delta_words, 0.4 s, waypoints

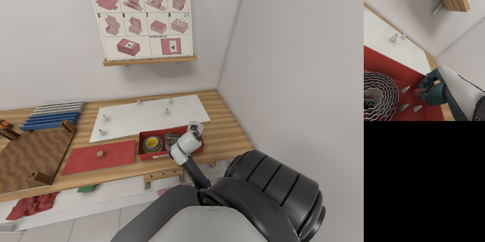R 73 558 404, 16 95 26, 17 -29 94, 5, tips 16 37 124, 24 57 126, 6 57 125, -10 41 59, -21 40 53. Base. Camera 608, 1 75 66, 100 -2 0

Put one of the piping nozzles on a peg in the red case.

R up 1 tipaway 0 open 1t500499500i500501500m500501500r500500500l501500501 B500500500
